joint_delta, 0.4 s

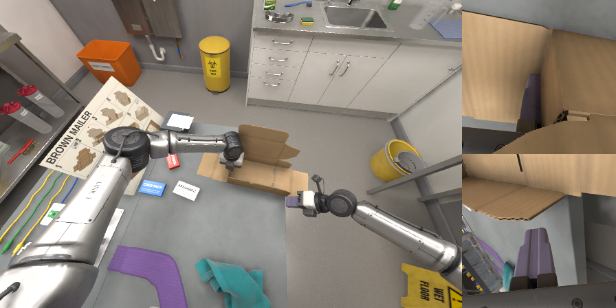R joints 58 60 -92 111 102 -36 33, 412 -184 53, 2 70 -71, 0 -71 -70, 0. L joints 74 20 -104 81 81 -71 62, 531 76 19, -6 0 -100, -3 -100 0, 3. Torso joints 413. Base. Camera 224 14 694, 48 10 -87, 21 -98 0

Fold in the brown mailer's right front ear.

R513417508381561477455500 L497498499495506497496498 T499 B500500500
